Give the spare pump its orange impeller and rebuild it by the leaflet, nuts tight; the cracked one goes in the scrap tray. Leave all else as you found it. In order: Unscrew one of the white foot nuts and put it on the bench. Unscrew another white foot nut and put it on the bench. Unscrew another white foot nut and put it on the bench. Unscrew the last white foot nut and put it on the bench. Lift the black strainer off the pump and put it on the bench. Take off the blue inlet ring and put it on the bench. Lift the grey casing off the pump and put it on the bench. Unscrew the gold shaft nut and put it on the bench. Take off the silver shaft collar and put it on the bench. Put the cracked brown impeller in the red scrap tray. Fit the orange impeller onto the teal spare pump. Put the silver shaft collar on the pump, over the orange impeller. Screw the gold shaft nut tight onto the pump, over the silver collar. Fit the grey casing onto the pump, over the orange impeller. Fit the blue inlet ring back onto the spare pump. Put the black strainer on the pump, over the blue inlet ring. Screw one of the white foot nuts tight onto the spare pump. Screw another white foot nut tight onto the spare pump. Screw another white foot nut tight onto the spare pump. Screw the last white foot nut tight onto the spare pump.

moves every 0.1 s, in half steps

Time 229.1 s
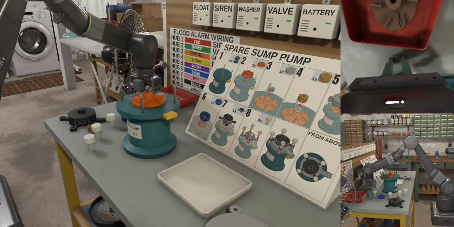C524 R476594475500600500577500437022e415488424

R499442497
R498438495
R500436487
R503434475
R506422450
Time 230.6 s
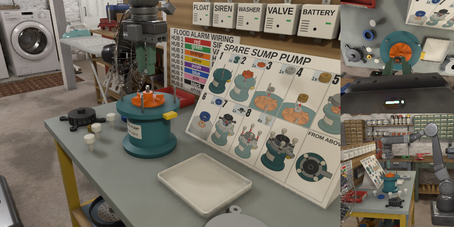C524 R483545420500600501577501437022e398468387

R501518470
R499516488
R499510497
hold
hold
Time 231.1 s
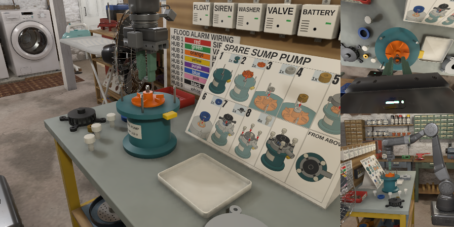C524 R483549418500600500577500437022e399468386

hold
R498508499
R498518499
R498522499
R498522499
R498524499
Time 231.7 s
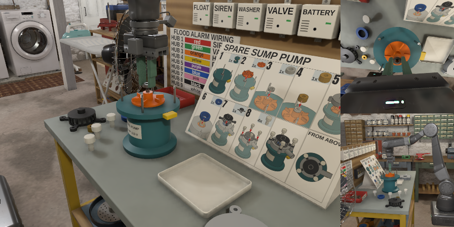C524 R483553418500600500577500437022e399468387

R498522499
R498514499
hold
hold
R498500499500500500512
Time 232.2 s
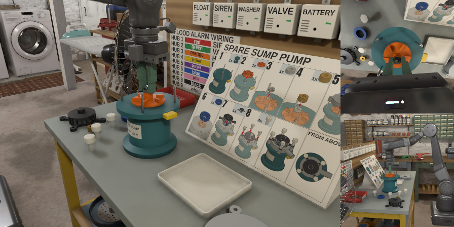C524 R483556418500600500577500437021e400468387

hold
hold
hold
hold
hold
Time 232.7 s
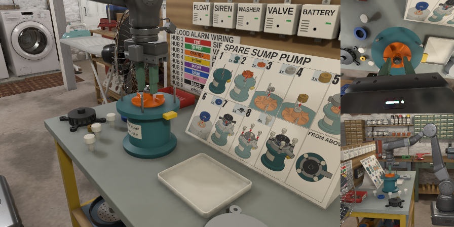C524 R483557418500600500577500437033e400469387

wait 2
R498478499
R496460500500498500500
R481454507500492500500
R464458516500482500511
R431472529500464500500
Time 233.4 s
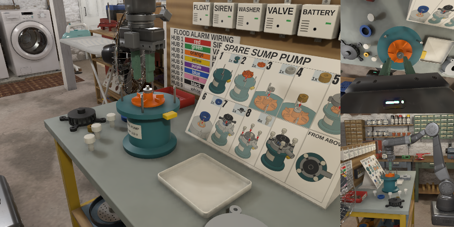C524 R479548420500600500581500442033e396467386

R403492542500448500500
R391516548500442500500
R391540548500442500500
R404568543500448500500
R418590537500456500500
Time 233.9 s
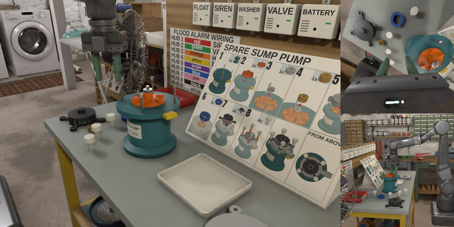C524 R452555432501600499599499488044e382464381

R427602532502460501500
R431602529502462501500
R442592524502470501500
R457580520500478500500
R477564511500486500500
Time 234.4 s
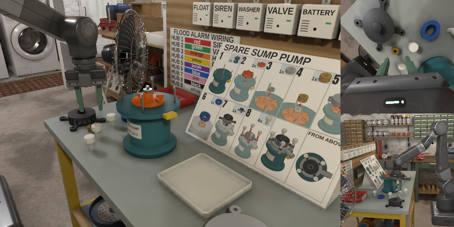C524 R436581439501600500598499519044e383465388

R489548504
R498526499
hold
hold
hold
hold
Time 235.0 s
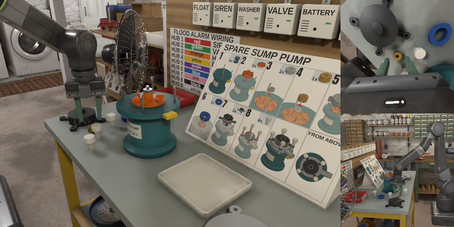C524 R435587440501600500598499522044e386466392

hold
R501500498
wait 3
R500518500
R499536502
R499542502
R498536499
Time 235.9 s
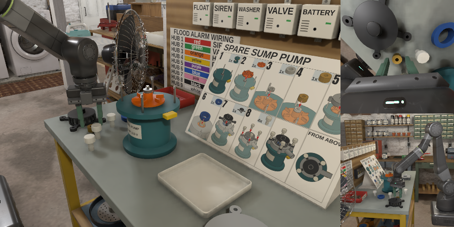C524 R435594440500600500598500522044e388468397

R499522497
hold
hold
R498498499502500501460
R498498499500500500460
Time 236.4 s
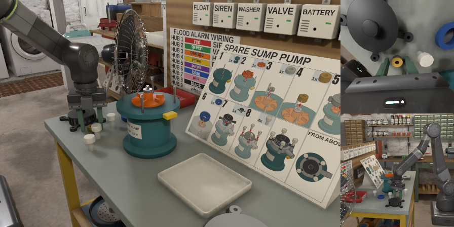C524 R435597440500600500598500522044e390469398

R500498500500500500460
R500500500
R501500498500500500460
R499500497500500500473
hold
hold
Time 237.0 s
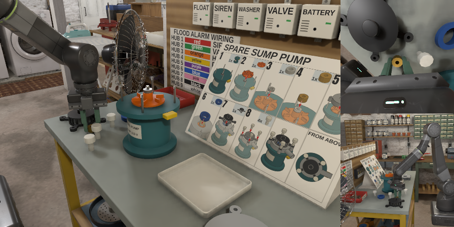C524 R435596440500600500598500522027e390468398

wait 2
R498478499
R500456500
R504438497500496500500
R510428494500490500500
R531412486500472500500
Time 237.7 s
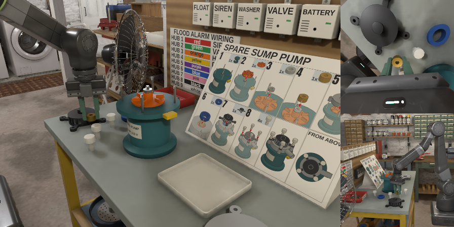C524 R436587440500600500597500524027e385466390

R554400475500454500500
R568394468500440500500
R574394464498434499500
R580398462498430499500
R585406461500424500500
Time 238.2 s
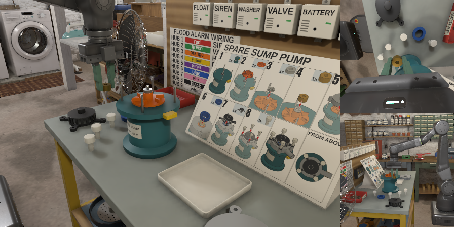C524 R454557431500600500569500572027e383465382

R597428455500414500500
R605452452498406499500
R599476454498410499500
R582492462499426497500
R554508475501450498500
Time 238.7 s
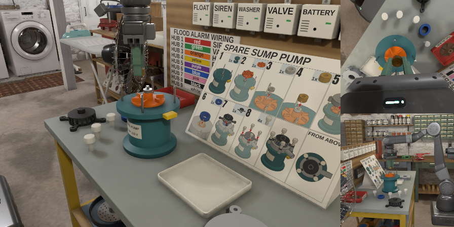C524 R479545419500600500498500600027e395467385

R526518488500474500500
R509518495500490500500
R501510498
hold
hold
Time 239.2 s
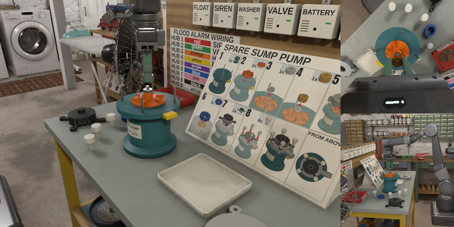C524 R483549418500600500486500599027e399468387

hold
hold
hold
R496498500
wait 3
R496510498
R496520500
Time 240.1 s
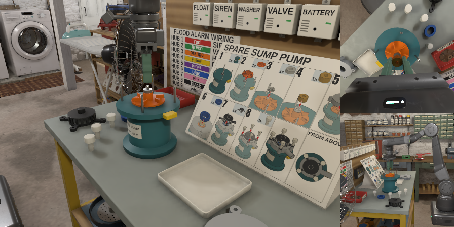C524 R483549418500600500486500599027e399468386

R497522501
R498518499
R498510499
hold
hold
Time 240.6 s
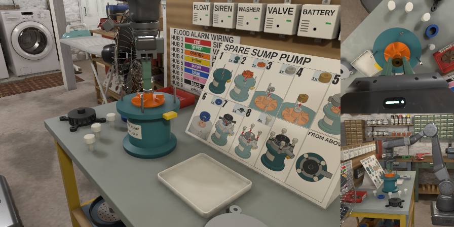C524 R483553418500600500486500599027e399468387

R498502499500542500500
R498502499500586500500
R498502499500604500500
R498502499500606500500
R496502498500606500500
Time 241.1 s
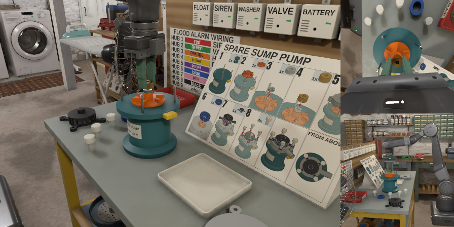C524 R483553418500600500553500585027e399468387

R496502498500606500500
R496502498500606500500
R496502498500606500500
R496502498500606500500
R496500498500606500500
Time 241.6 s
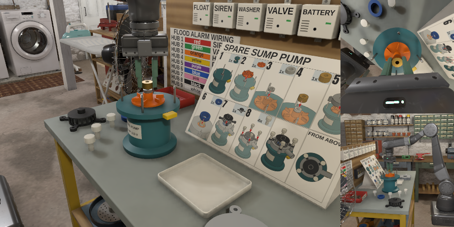C524 R483553418500600500600500493027e399468387

R496500498500606500500
R495500497500606500500
R495500497500606500500
R495500497500606500500
R495500497500606500500
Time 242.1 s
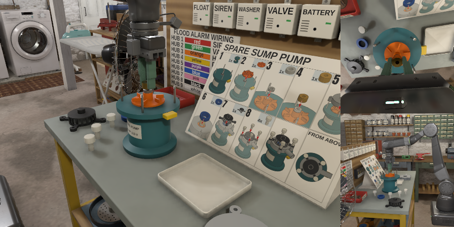C524 R483553418501600500550500413027e399468387

R495500497500606500500
R494500499500606500500
R494500499500606500500
R494500499502606501500
R494500499502606501500
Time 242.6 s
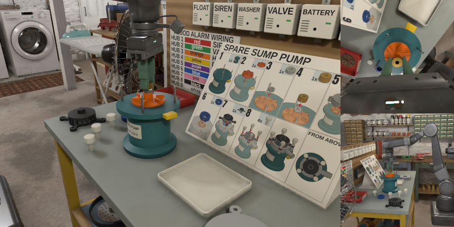C524 R483553418500600500456500410027e399468387

R494500499500606500500
R494500499500606500500
R496500500502606501500
R496500500502606501500
R496500500500606500500
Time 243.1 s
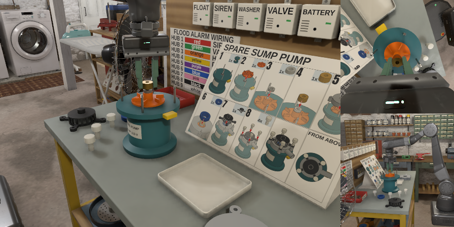C524 R483553418500600500401500487027e400468387

R496500500500606500500
R496500500501606498500
R496500500501600498510
R496500500500564500509
hold
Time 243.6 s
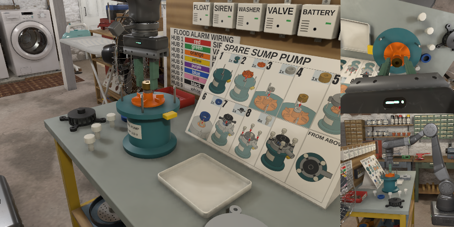C524 R482554418499600500420500560037e400468387

R497498501501504498500
R500498500501494498500
R498498499500456500500
R498498499500416500500
R498498499500398500500
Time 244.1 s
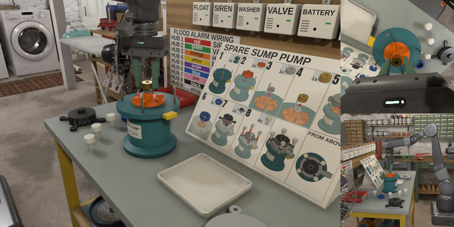C524 R483553418500600500403500522036e399468387

R498500499500396500500
R498500499500396500500
R498498499500396500500
R498498499500396500500
R498498499500396500500
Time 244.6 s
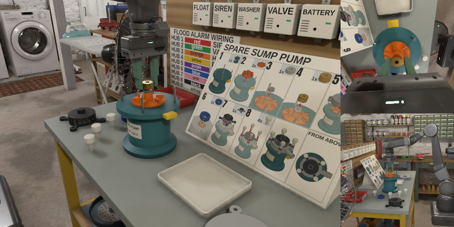C524 R483554418500600500427500432036e399468387

R498500499500394500500
R498500499500394500500
R498498499500396500500
R498498499500396500500
R498498499500396500500
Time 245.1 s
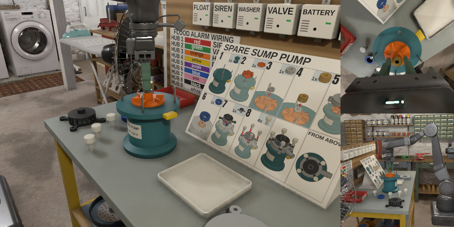C524 R483554418500600500516500401036e399468387

R498500499500396500500
R498500499500396500500
R498498499500394500500
R498498499500394500500
R498498499500396500500
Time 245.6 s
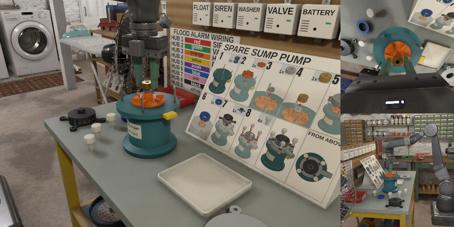C524 R483554418500600500587500450036e399468387

R498500499500396500500
R498500499500396500500
R498498499500396500500
R498498499501396498500
R497498501501394498500
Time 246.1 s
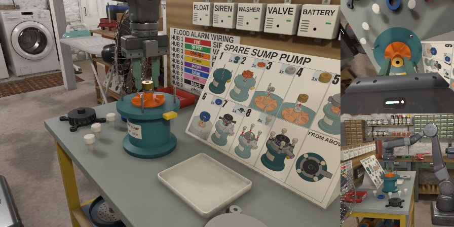C524 R483554418500600500585500553036e399468387

R497498501498394499500
R498498499498396499500
R498500499500396500500
R498500499500396500500
R498500499500402500500
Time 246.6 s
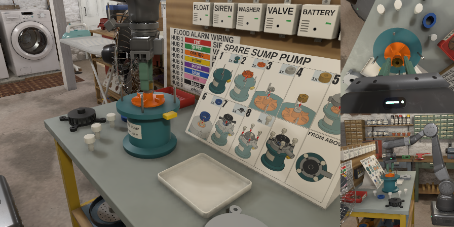C524 R482554418500600500504500600036e399468387

R498498499500438500500
hold
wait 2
R498500499500500500485
hold
hold
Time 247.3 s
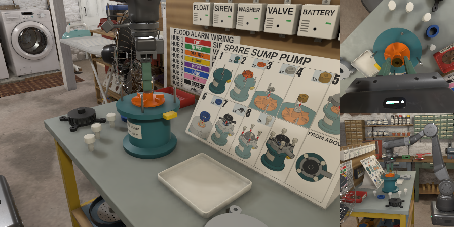C524 R482554418500600500486500599036e399468387

hold
hold
hold
R498498499500524500492
R498498499500566500500
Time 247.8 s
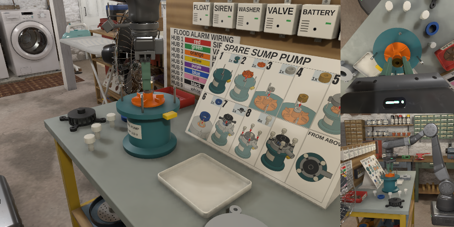C524 R482554418500600500499500600027e399468387

R498498499500594500500
R498498499501602498500
R498498499501604498500
R498498499500606500500
R499498497500606500500
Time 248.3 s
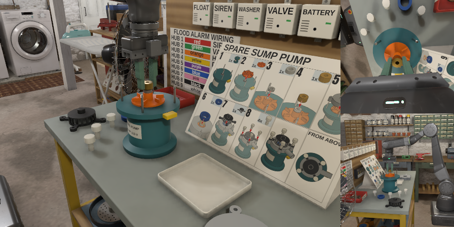C524 R483554418500600500582500557027e400468387

R497498496500604500500
R497498496500604500500
R497498496500606500500
R497498496500606500500
R495498496500604500500
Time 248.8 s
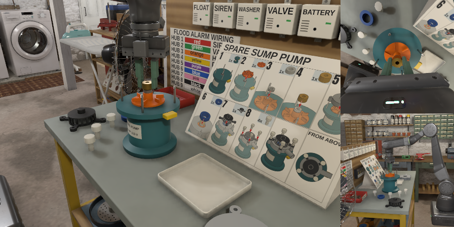C524 R483554418500600500596500473027e400468387

R495496497500604500500
R495496497500606500500
R495496497500606500500
R495496497500604500500
R495496497500604500500
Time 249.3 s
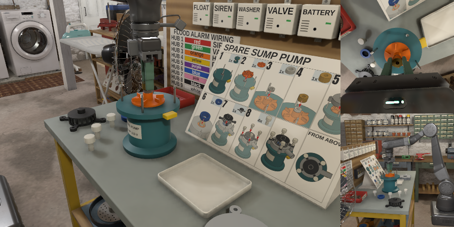C524 R483554418500600500522500402027e400468387

R494496499500604500500
R494496499500604500500
R494496499500606500500
R494496499500606500500
R493496501500604500500
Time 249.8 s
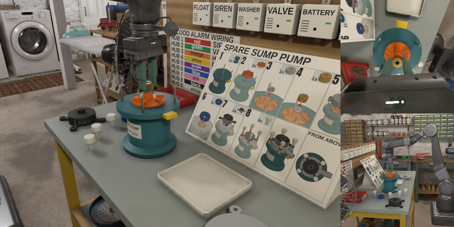C524 R483554418500600500431500428027e400468387

R493496501500604500500
R493496501500604500500
R495496502500606500500
R495496502500606500500
R495496502500604500500
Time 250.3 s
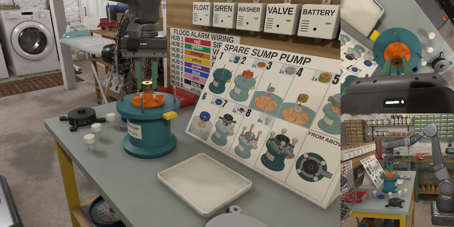C524 R483554418500600500400500508027e399468387

R496496503500604500500
R496496503500582500510
R496496503500540500509
hold
hold
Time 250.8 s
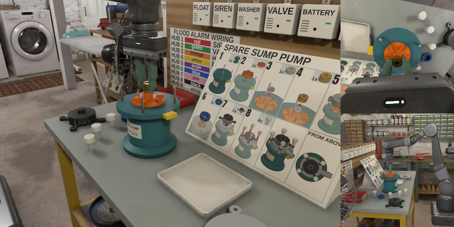C524 R483554418500600500420500560027e399468387

hold
hold
R498498499500476500500
R498498499500434500500
R498498499500406500500
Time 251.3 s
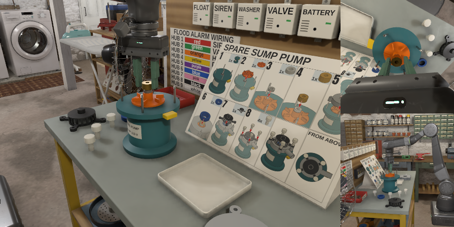C524 R482554418500600500405500532036e399468387

R498500499500396500500
R498500499500396500500
R498498499500396500500
R498498499500394500500
R498498499500394500500
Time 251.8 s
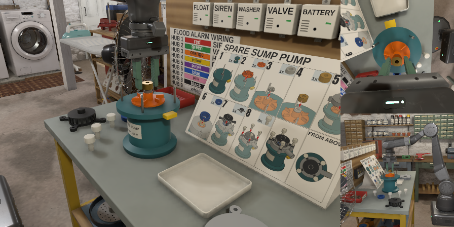C524 R483554418500600500421500439036e399468387

R498498499500396500500
R498498499500396500500
R498500499500396500500
R498500499500396500500
R498498499500396500500
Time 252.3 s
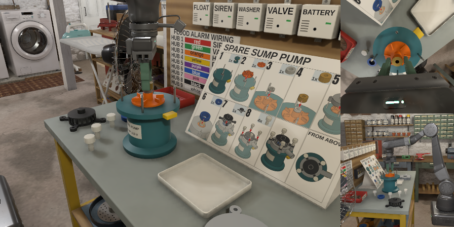C524 R483554418500600500506500400036e399468387

R498498499500394500500
R498498499498394499500
R498500499498396499500
R498500499500396500500
R498498499500396500500
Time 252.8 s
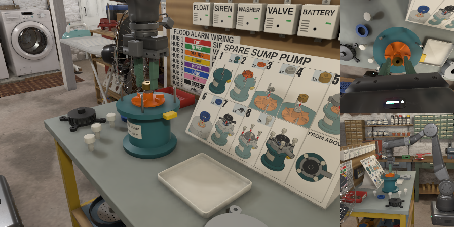C524 R483554418500600500587500450036e399468387

R498498499500396500500
R498498499500394500500
R498500499500394500500
R498498499500396500500
R498498499500396500500
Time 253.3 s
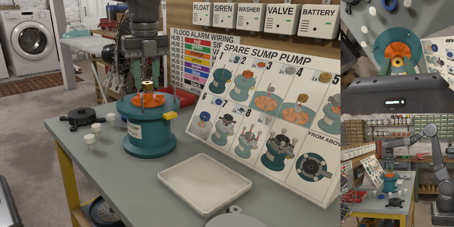C524 R483553418500600500590500544036e399468387

R498498499500396500500
R498500499500396500500
R498500499501396498500
R498498499501394498500
R498498499500394500500
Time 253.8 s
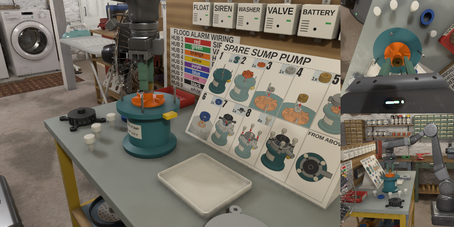C524 R483553418500600500513500599036e399468387

R498498499500420500500
R498500499500462500500
R498498499500490500500
hold
hold
R498500499500500500485
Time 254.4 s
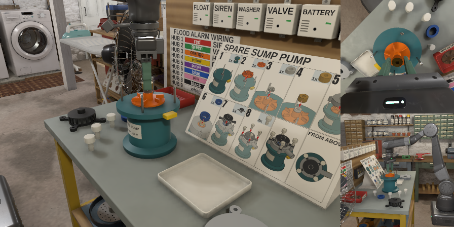C524 R483553418500600500486500599036e399468387

hold
hold
hold
hold
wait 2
R498498499500500500492
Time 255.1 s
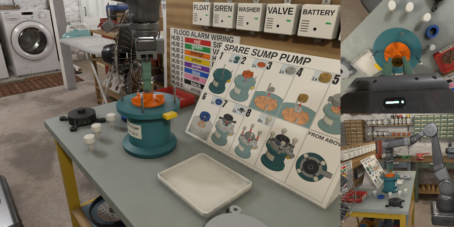C524 R483554418500600500486500599027e400468387

R498498499500524500500
R498498499500566500500
R498498499500594500500
R498498499500604500500
R498498499500604500500
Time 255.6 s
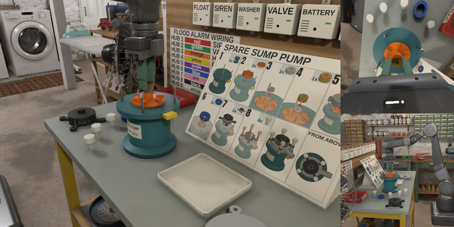C524 R483554418500600500554500584027e400468387

R498498499500604500500
R496498498500606500500
R496498498500606500500
R496498498500604500500
R496498498500604500500
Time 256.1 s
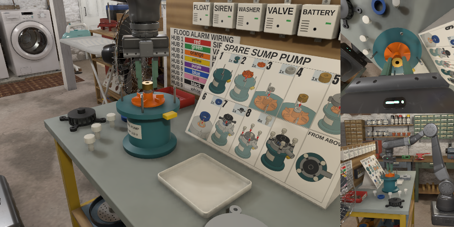C524 R483554418500600500600500502027e400468387

R496498498500604500500
R495498497500606500500
R495498497500606500500
R495498497500604500500
R495496497500604500500
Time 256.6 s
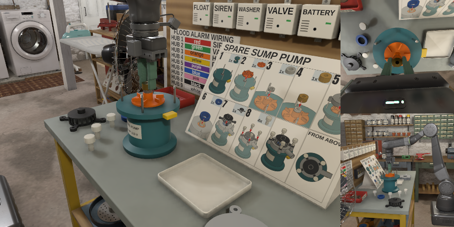C524 R483554418500600500558500418027e399468387

R495496497500604500500
R495496497500606500500
R494496499500606500500
R494496499500604500500
R494496499500604500500
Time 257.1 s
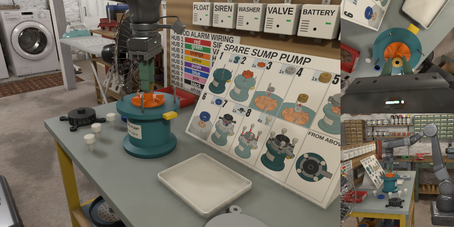C524 R483554418500600500464500407027e399468387

R494496499500604500500
R494496499500604500500
R493496501500606500500
R495496502500606500500
R495496502500604500500
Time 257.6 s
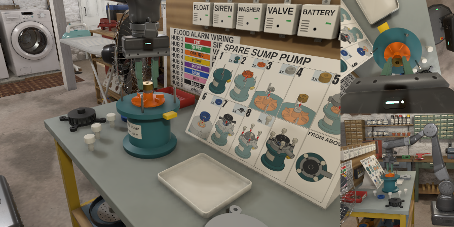C524 R483554418500600500402500478027e399468387

R495496502500604500500
R495496502500604500500
R495496502500604500500
R497496501500582500510
R497496501500540500509
